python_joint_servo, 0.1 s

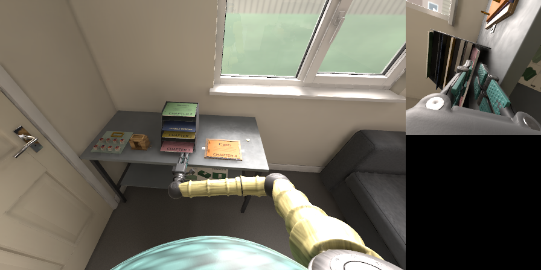R joints 46 25 91 99 141 -92 11, 771 -25 37, 96 -28 -6, -5 2 -100, 16. Torso joints 694. Base. Head -11 43. Camera 132 -17 808, 72 -14 -68, -19 -98 0
arm.servo_j([0.796, 0.439, 1.597, 1.719, 2.461, -1.614, 0.188])
arm.gripper.move(0.016)
torso.move(0.694)
base.move(0.000, 0.000, 0.000)
head.move(-0.194, 0.750)

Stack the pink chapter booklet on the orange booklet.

arm.servo_j([0.805, 0.441, 1.604, 1.699, 2.471, -1.591, 0.194])
